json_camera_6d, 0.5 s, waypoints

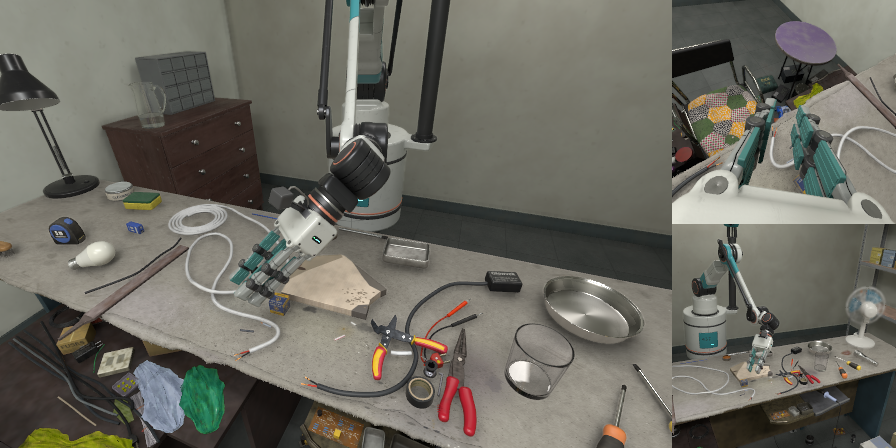R -136 96 544, -69 72 6, -43 -47 77, 29. Camera 521, -1 -85 -53
{"arm": {"position": [-0.136, 0.096, 0.544], "rotation": [-0.582, -0.507, -0.636, -0.428, -0.474, 0.770], "gripper": 0.029}}

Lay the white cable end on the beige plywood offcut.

{"arm": {"position": [-0.136, 0.191, 0.600], "rotation": [-0.600, -0.519, -0.609, -0.384, -0.481, 0.788], "gripper": 0.029}}
